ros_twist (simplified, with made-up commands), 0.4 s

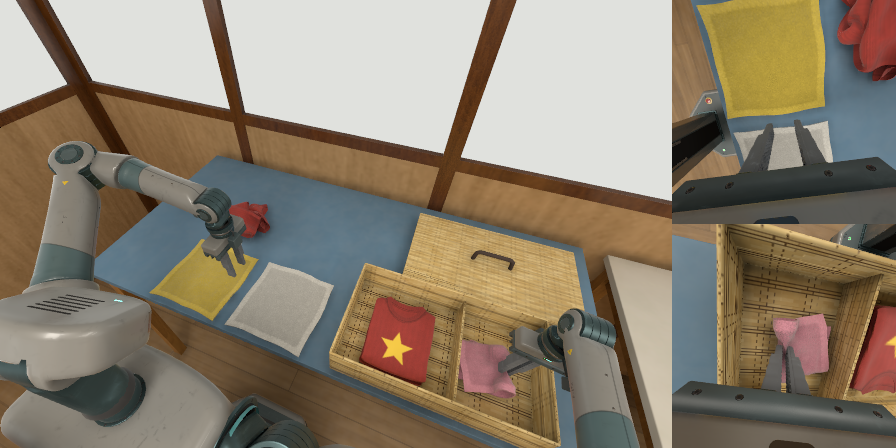R 479 -640 839, 0 17 -98, 0 98 17, 7. L 457 157 884, 0 0 -100, 100 0 0, 38. Base. Camera 59 -334 1658, 64 26 -72, 38 -92 1

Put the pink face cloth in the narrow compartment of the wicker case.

right_twist: {linear: {x: -0.002, y: -0.034, z: -0.040}, angular: {x: 0.00, y: 0.00, z: 0.00}}
right_gripper: {position: 0.005}
left_twist: {linear: {x: 0.000, y: 0.000, z: 0.000}, angular: {x: 0.00, y: 0.00, z: 0.00}}
left_gripper: {position: 0.038}
cmd_vel: {linear: {x: 0.000, y: 0.000}, angular: {z: 0.000}}
